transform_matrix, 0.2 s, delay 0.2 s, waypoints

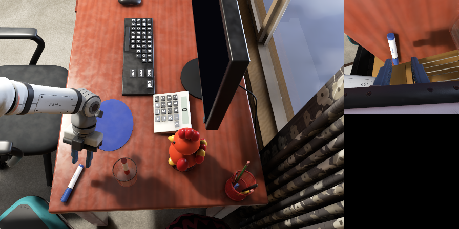R 481 -107 823, -49 -24 -84, 43 -90 0, 36. Camera 422 -492 1752, 38 27 -89, 67 -74 6
matrix: 0.758 0.431 -0.489 0.481 0.361 -0.902 -0.236 -0.107 -0.543 0.002 -0.839 0.823; gripper: 0.036

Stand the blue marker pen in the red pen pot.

matrix: 0.719 0.392 -0.574 0.481 0.304 -0.920 -0.247 -0.085 -0.624 0.003 -0.781 0.807
